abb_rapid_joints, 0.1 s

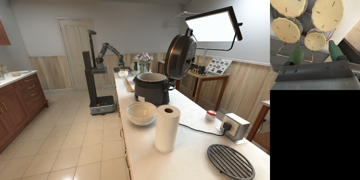R joints 34 28 101 0 51 26, 444 -263 108, 0 -1 -100, -87 -50 0, 77. Torso joints 568. Base. Camera 204 -2320 545, 21 89 -40, 97 -24 -1
MoveAbsJ [34.3,28.4,100.7,-0.3,50.7,25.9], vmax, fine, tool0;
g_MoveTo 77.0;
Set_torso [568.4];
Set_base [0.0,0.0,0.0];

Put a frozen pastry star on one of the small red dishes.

MoveAbsJ [32.3,23.4,101.4,-0.3,55.0,29.2], vmax, fine, tool0;
g_MoveTo 48.1;
